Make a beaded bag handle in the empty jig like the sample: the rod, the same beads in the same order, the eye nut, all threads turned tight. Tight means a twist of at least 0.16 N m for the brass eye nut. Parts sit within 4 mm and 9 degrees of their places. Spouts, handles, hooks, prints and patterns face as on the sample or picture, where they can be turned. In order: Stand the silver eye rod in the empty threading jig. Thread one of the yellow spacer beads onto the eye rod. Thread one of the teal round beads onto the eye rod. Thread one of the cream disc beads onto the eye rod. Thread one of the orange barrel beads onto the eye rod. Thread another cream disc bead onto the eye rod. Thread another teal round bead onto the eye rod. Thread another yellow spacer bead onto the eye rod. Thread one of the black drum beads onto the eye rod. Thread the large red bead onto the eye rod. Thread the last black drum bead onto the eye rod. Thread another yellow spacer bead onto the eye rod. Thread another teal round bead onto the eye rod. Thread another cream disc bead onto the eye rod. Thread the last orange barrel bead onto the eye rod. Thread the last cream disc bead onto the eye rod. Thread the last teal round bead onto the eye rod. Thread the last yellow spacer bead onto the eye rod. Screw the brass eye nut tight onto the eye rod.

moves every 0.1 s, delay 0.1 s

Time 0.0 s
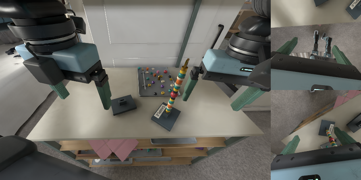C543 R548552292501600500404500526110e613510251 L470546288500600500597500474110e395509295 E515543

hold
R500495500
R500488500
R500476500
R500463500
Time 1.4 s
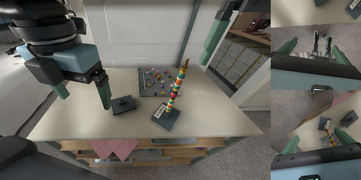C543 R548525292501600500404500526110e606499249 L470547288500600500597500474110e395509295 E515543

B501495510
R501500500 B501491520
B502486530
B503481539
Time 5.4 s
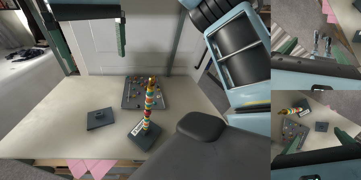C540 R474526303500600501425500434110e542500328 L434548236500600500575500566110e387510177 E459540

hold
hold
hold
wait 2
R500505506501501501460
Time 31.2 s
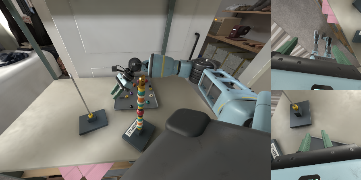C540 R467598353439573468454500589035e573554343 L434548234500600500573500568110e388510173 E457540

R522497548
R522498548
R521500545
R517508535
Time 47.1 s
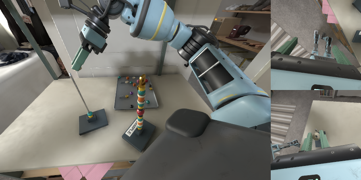C540 R449538322440573468454500589024e554528343 L434547234500600500573500568110e388509173 E457540

R486502494
R490504495
R496506497
R499508498
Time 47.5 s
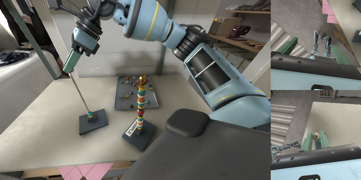C540 R443539319440573469454500589024e549527343 L434547234500600500573500568110e389509173 E457540

R499509499
R499511500
R500516500
R500527500
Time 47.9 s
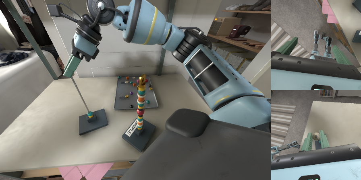C540 R443543319440573469454500589024e549529343 L434547234500600500573500568110e389509173 E457540

R501537500
R501544500
R500547500e507517502
R500549499
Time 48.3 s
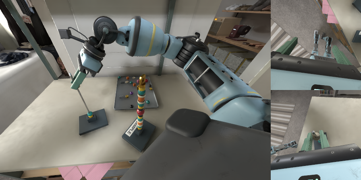C540 R443557319440573469454500589023e552536344 L434547234500600500573500568110e389509173 E457540

R500549499
R501551500
R501546500
R501539500
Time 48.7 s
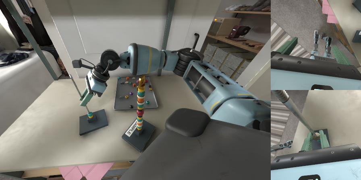C540 R442580319440573469454500589023e553546345 L434548234500600500573500568110e388510174 E457540

R500530500
R500520500
R500513500500500500513
hold
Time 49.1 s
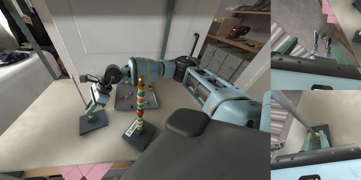C540 R442593319439573469454500589023e554553345 L434548234500600500573500568110e388510173 E457540

hold
R500499500
R500500500
hold
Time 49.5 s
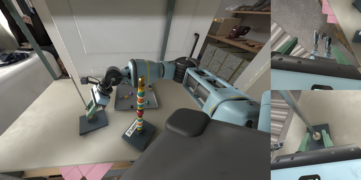C540 R443595319439573469454500589036e554554345 L434548234500600500573500568110e388510174 E457540

hold
R506499503
R514498508500500500491
R524498515e525496500
R531498521
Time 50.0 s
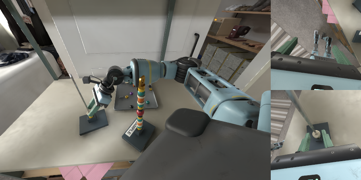C540 R445595321439573469454500589036e557553345 L434548234500600500573500568110e388510174 E457540

R532499531
R529500539
R527503543
R526502543
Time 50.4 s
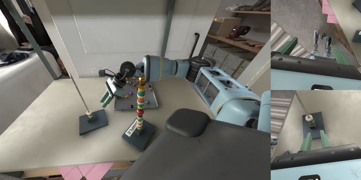C540 R458594333439573469454500589027e570553344 L434548234500600500573500568110e388510173 E457540

R527503544
R527502544
R526502543e506498499
R525502544
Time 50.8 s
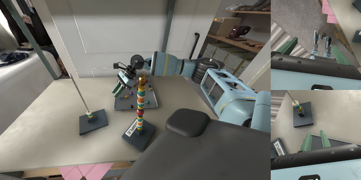C540 R470595352439573468454500589027e576554342 L434548234500600500573500568110e388510173 E457540

R526502544
R526502544
R526502545
R525502543501500499500
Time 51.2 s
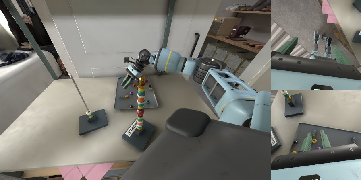C540 R482595374439573468453500589027e576554342 L434547234500600500573500568110e388510173 E457540

R525503543
R523504540
R519511532
R513517522
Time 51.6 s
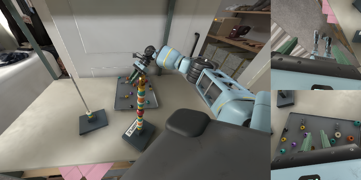C540 R491596389440573468453500588027e570555344 L434548234500600500573500568110e388510173 E457540

R507519512
R503516505
R501510501
hold
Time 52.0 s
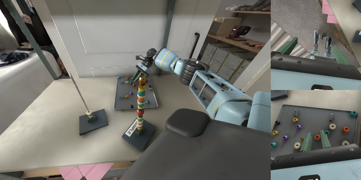C540 R495604396440573468453500588027e564558344 L434548234500600500573500568110e388510173 E457540

hold
hold
R499505500
R499510500
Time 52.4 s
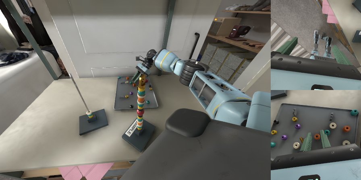C540 R495604396440573468453500589027e564558344 L434548234500600500573500568110e388510173 E457540

R499514499
R499515499
R499513499
R499510499
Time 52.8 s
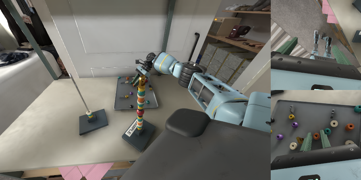C540 R495611395440573468454500589027e563560344 L434548234500600500573500568110e388510173 E457540

hold
R500502500
R500500500500500500488
R500500500
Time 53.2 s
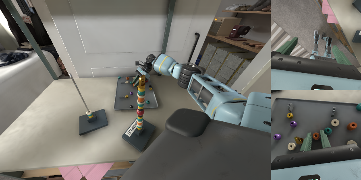C540 R495612395440573468454500589025e562561344 L434548234500600500573500568110e388510173 E457540

hold
hold
R500500500500500500494
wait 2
R500492500
R500483500
R498470497e510484501
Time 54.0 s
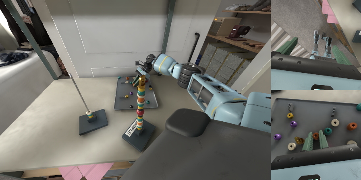C540 R494611395440573468453500588020e562561344 L434548234500600500573500568110e388510173 E457540

R495461492e514480501
R489459483
R483462473
R479464468
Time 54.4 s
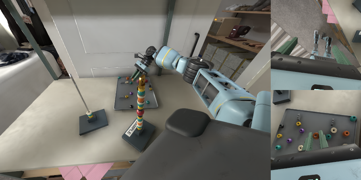C540 R492596392440574469454500589020e568554344 L434548234500600500573500568110e388510173 E457540

R478464466
R478465465
R477465465
R477465464
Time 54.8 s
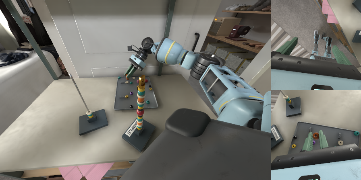C540 R482579375440574469454500589020e575548343 L434548234500600500573500568110e388510173 E457540

R477466465e499485500
R477466465499500501500
R477465465
R477464465
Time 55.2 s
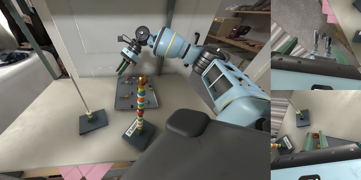C540 R474566362440573469454500589020e574543343 L434547234500600500573500568110e388510173 E457540

R477465465
R477466465
R477466466
R477467465
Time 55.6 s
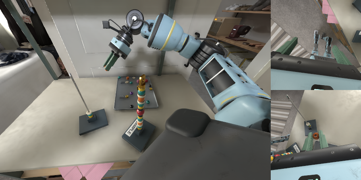C540 R464551346440573469454500589020e568537344 L434547234500600500573500568110e388510173 E457540

R477470464e478480499
R477478464e480481498
R478487465
R482497472
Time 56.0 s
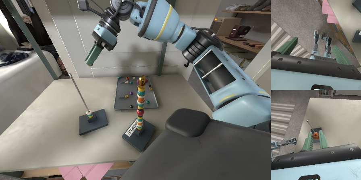C540 R453538329440573469454500589020e557528343 L434548234500600500573500568110e388510174 E457540

R488500481
R494501491
hold
hold
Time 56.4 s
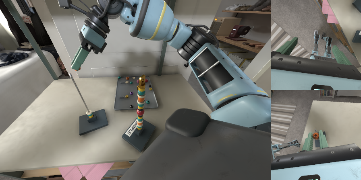C540 R449538322440573469454500589020e554528343 L434548234500600500573500568110e388510173 E457540

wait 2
R496500498
R491500496
R487501494
R487502494
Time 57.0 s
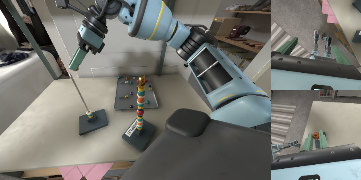C540 R446538321440573468454500589020e551527343 L434547234500600500573500568110e388510173 E457540

R491504496
R496506498
R499508498
R499509499
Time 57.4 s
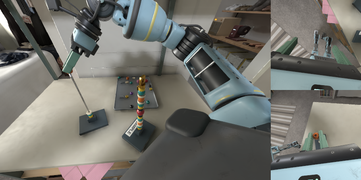C540 R443539319440573469454500589020e549527343 L434548234500600500573500568110e388510173 E457540

R499511500
R500515500
R501525500
R501535499
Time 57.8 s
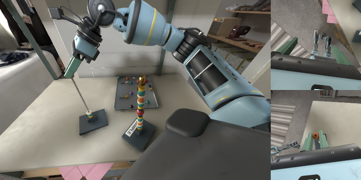C540 R443544319440573469454500589020e550530343 L434548234500600500573500568110e388510173 E457540

R500543500e507517503
R500547500e508519503
R500548500e504519502
R501548500
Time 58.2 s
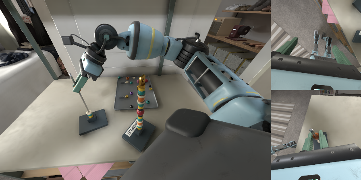C540 R443561319439573469454500589020e552537344 L434547234500600500573500568110e389509173 E457540

R501546500
R501548499
R500536500
R500528500
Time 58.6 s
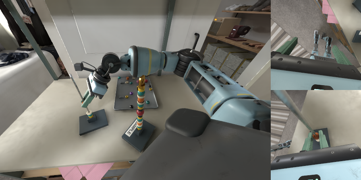C540 R443582319439573469454500589020e554547345 L434548234500600500573500568110e388510173 E457540

R500518500
R500512500500500500513
R500506500
hold
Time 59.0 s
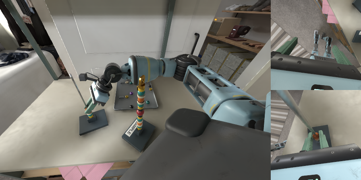C540 R442591319439573469454500589027e554551345 L434548234500600500573500568110e388510173 E457540

hold
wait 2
R507499504
R514499508500500500503
R524498516e525496500
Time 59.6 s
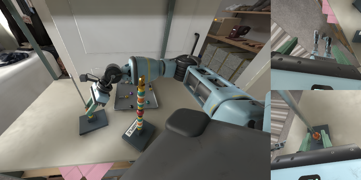C540 R444592320440573469454500589033e555551345 L434548234500600500573500568110e388510173 E457540

R530498523500501500500
R528500535500504500500
R521501544500505500500
R518504549500506499500
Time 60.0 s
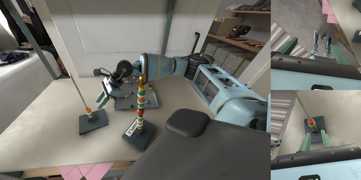C540 R455590330438573470456500590036e567550344 L434547234500600500573500568110e388509173 E457540

R517504551500507500500
R517505551500507500500
R516504551500507500500e507499498
R516504550501507500500
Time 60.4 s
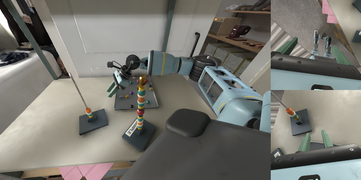C540 R462592351436573476465500594036e573551343 L434547234500600500573500568110e389509173 E457540

R516504551501507500500
R517505551500508499500
R517504551500508499500
R517504550500507500500
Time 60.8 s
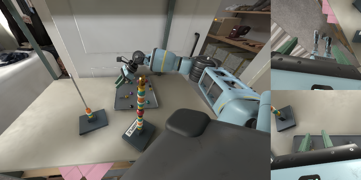C540 R469594373434573483475500597036e573552343 L434548234500600500573500568110e388510173 E457540

R517504550501507500500
R516504550501507500500
R515506547500507500500
R512512537500505500500
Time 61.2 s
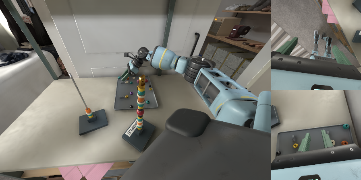C540 R476596395433573490485500599036e567554344 L434547234500600500573500568110e388510173 E457540

R509518526501504500500
R505520514
R502516506
R500509501
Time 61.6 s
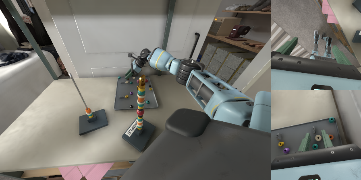C540 R480603407432573493490500600036e558558344 L434547234500600500573500568110e388510173 E457540

hold
hold
hold
hold
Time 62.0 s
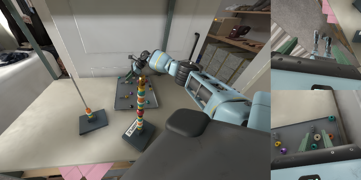C540 R480605407432573494491500600036e558558344 L434547234500600500573500568110e388510173 E457540

R499505500
R499510500
R499515499
R500516499
R500514499
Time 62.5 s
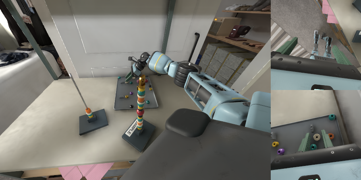C540 R480610407432573494491500600036e557561344 L434548234500600500573500568110e388510173 E457540

R500510500
R500505500
hold
R500500500
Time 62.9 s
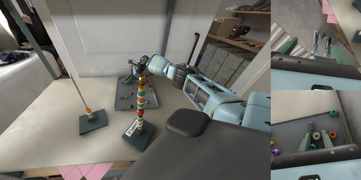C540 R480613406432573494491500600036e556562344 L434548234500600500573500568110e388510173 E457540

R500500500500500499484
hold
hold
hold
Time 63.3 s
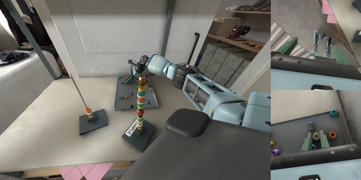C540 R480613406432573494491500600024e556562344 L434548234500600500573500568110e388510173 E457540

hold
R500500500500500500495
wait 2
R500492500
R500483499
R499470496
R496461490500499501500e515480503
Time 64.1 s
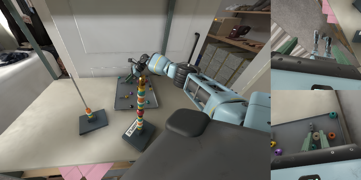C540 R480610406432573494491500600023e558560344 L434547234500600500573500568110e388510173 E457540

R492458480500497501500
R488461469499495500500
R486464462499494500500
R485465460499493500500
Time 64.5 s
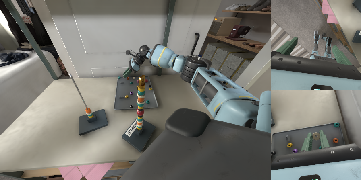C540 R476593398432573491487500599023e565552344 L434548234500600500573500568110e388510173 E457540

R485466459500493500500
R484465459500493500500
R484465459499494500500
R485466460499494500500e500486500
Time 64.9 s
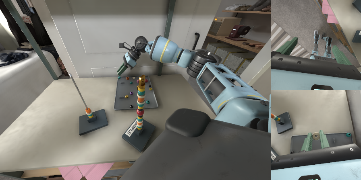C540 R469576379434573484476500597023e570546344 L434548234500600500573500568110e388510173 E457540

R485466460500493500500e497484500
R485466460500493500500
R484464460500494501500
R484466459499494500500
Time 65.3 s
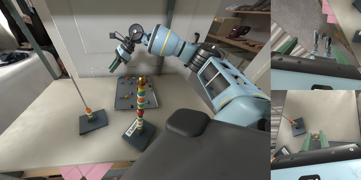C540 R463561361436574478467500595023e568539344 L434548234500600500573500568110e388510173 E457540

R485465459499493500500
R485466459500493500500
R485467460500494500500e484483499
R484470459500494500500e483481498
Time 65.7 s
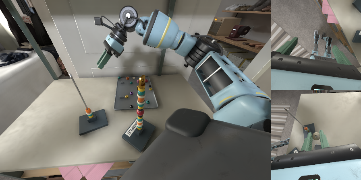C540 R457546344438574472459500591023e562533344 L434548234500600500573500568110e388510173 E457540

R484477458499495501500
R485488460
R488495469500499500500
R492500479
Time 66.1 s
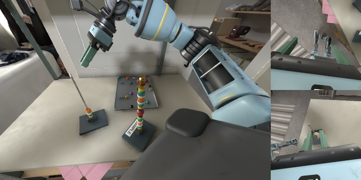C540 R451538328439573469454500589023e557529343 L434548234500600500573500568110e388510174 E457540

R496501490
hold
hold
hold
hold
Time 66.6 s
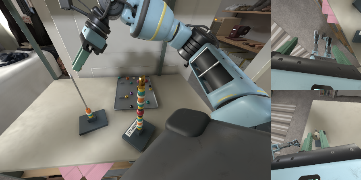C540 R449538322440573469453500589023e555528343 L434548234500600500573500568110e388510173 E457540

R495501497
R490501495
R486501494
R486502494
